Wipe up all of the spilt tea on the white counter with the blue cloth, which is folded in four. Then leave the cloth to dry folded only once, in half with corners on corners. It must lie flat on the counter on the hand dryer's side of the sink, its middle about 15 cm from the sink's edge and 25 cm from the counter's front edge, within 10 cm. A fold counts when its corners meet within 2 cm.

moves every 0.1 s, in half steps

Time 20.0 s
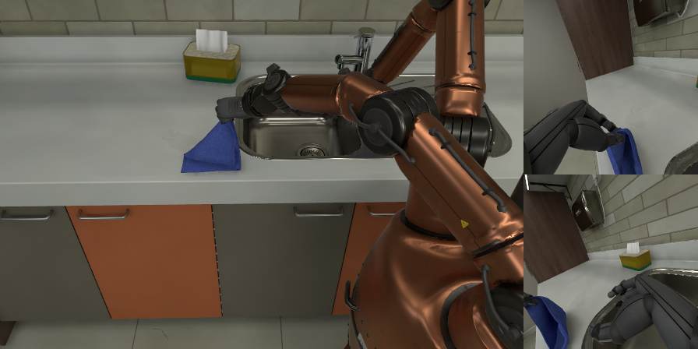C541 R521659499417538458455499589032t513508604i513570605m505537563r492534556e601577475 L482650477487580558599510508000t513468606i514456606m505462553r491464547e555598390

R494500474 L506402504504494504500
R495500471498500501500 L505406502503496505500
R495500467 L505410502503496505500
R494502461 L502418499e507478492
R494502465 L502438499
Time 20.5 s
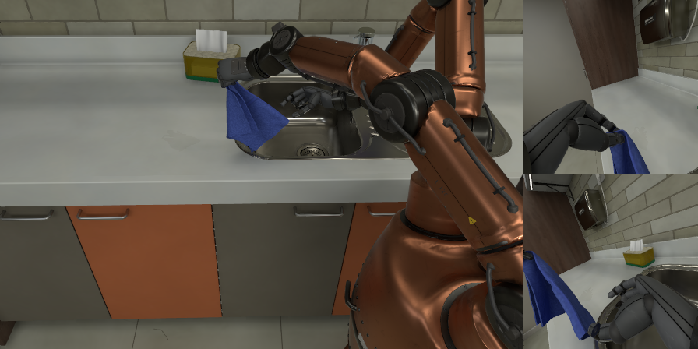C541 R520659491417537458455500589032t513508604i512570605m505537563r492534556e600576475 L483626477482578559598513512000t513468606i514456606m505462553r491464547e557589387

R496500482 L502468499
L500492500
hold
hold
hold
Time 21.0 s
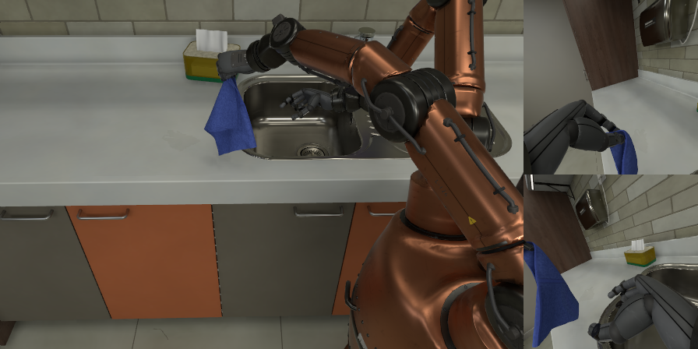C541 R519659489417537458455500589032t513508604i512570605m505537563r492534556e600575475 L483624477482578559598513512000t513468606i514456606m505462553r491464547e557588386

hold
hold
hold
hold
hold
